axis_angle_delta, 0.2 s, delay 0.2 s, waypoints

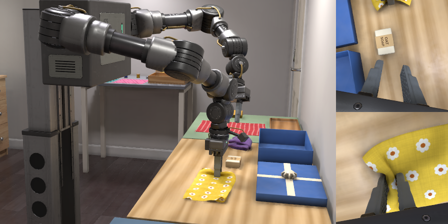R 512 -9 13, 0 -3 -100, 1 -100 3, 16. L 523 203 151, 1 -43 -90, -93 32 -16, 30. Base. Camera 757 -1477 523, -27 94 -20, 96 28 1

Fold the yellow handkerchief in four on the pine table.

right position: 0.0 -1.0 -0.1; rotation: 0.07 -0.18 -0.98 0.2; gripper: 0.4
left position: 0.0 0.0 0.0; rotation: -0.89 -0.45 0.11 0.4
base: 0.0 0.0 0.0
